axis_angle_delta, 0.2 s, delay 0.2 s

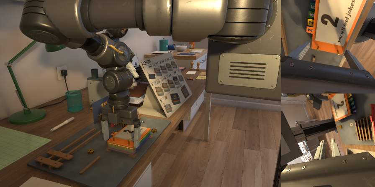R 477 -58 222, -72 19 -67, 68 -5 -74, 19. L 409 148 54, 0 0 -100, -100 -6 0, 110. Base. Camera 9 701 422, 48 -83 -29, -87 -49 -2

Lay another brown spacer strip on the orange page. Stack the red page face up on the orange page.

right position: 2.6 -0.3 -2.4; rotation: -0.16 -0.96 0.23 15.9; gripper: 1.3
left position: 1.9 1.5 3.6
base: 0.0 0.0 0.0
